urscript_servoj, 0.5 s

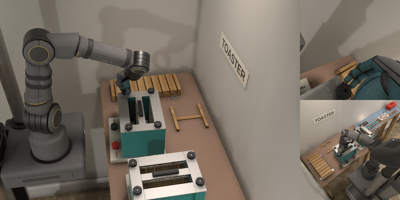R joints -67 2 -63 113 38 80 -117, 348 123 172, 0 -1 -100, -33 94 -1, 32, tips 13 17 104, 18 62 105, 3 62 105. Torso joints 531. Base. Camera 271 -900 1009, 13 75 -65, 99 -16 0
servoj([-1.1758, 0.0409, -1.1071, 1.9802, 0.6571, 1.3883, -2.0480])
rq_move(153)
set_thumb([0.013, 0.017, 0.104])
set_index([0.018, 0.062, 0.105])
set_middle([0.003, 0.062, 0.105])
set_torso([0.531])
set_base([0.000, 0.000, 0.0000])

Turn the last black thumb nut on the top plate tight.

servoj([-0.9755, 0.3745, -0.9101, 1.7052, 0.5864, 1.8046, -2.7056])
rq_move(152)
set_thumb([0.013, 0.016, 0.104])
set_middle([0.003, 0.061, 0.105])
